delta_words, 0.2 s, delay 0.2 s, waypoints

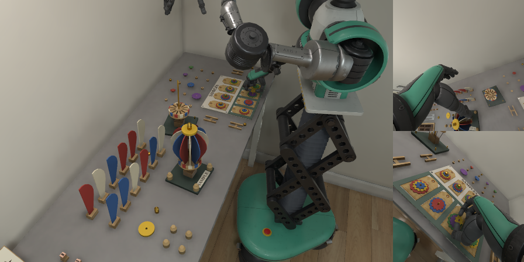R 285 946 1323, -1 100 -5, -99 0 13, 10, tips 17 29 107, 18 63 108, 7 45 63, -10 42 56, -22 41 51. L -32 433 1072, 0 100 0, 99 0 -11, 96, tips 15 12 123, 21 -106 124, 4 -106 125, -13 -107 122, -28 -104 102. Base. Camera 975, 0 68 74, 100 0 0

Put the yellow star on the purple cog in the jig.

R left 2 down 6 ccw 1 tipright 1 close 10t500506497i501492497r501499500l500500500 L right 0 tipaway 0 B500499500
